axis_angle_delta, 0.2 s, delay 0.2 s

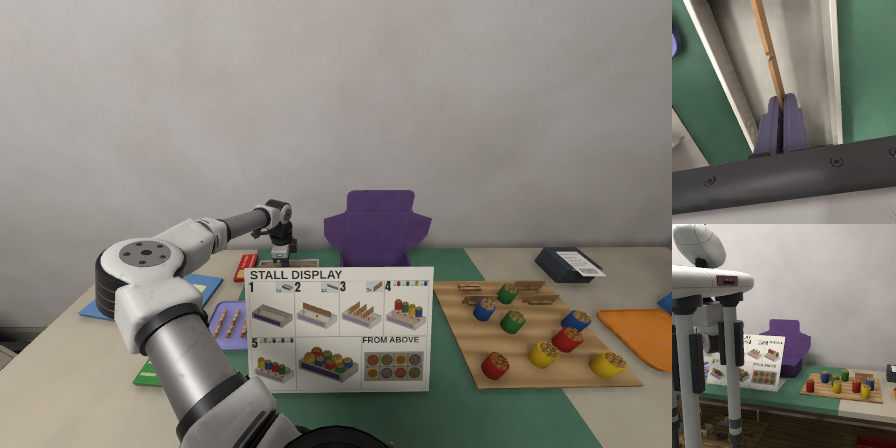R 797 174 912, 0 2 -100, 100 5 0, 2. Base. Camera 257 1 1483, 81 0 -58, 0 -100 0

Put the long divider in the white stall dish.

position: 0.0 0.0 -1.2; rotation: -1.00 0.07 0.00 1.2; gripper: 0.0
base: 0.0 0.0 0.0
